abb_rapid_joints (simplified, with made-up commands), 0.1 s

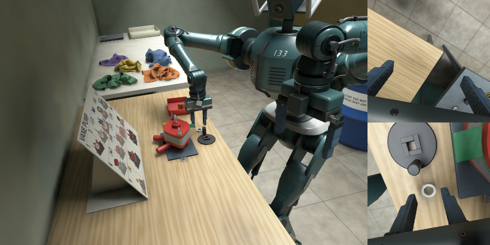R joints 107 47 -121 132 -94 69 10, 320 -172 42, 0 -1 -100, 96 -29 0, 40. L joints -17 125 26 97 124 -92 21, 406 389 289, 0 0 -100, 0 100 0, 110. Torso joints 351. Base. Camera 850 689 624, -41 -77 -49, -86 50 -8
T_ROB_R: MoveAbsJ [106.8,47.0,-121.1,132.4,-94.0,69.2,9.7], v10, fine, tool0;
T_ROB_R: g_MoveTo 39.9;
T_ROB_L: MoveAbsJ [-16.5,124.8,26.5,96.9,123.7,-91.7,20.6], v10, fine, tool0;
T_ROB_L: g_MoveTo 110.0;
Set_torso [350.9];
Set_base [0.0,0.0,0.0];

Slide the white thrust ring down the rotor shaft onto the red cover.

T_ROB_R: MoveAbsJ [105.9,47.0,-121.6,132.1,-95.1,68.7,9.8], v40, fine, tool0;
Set_base [0.1,0.1,0.0];
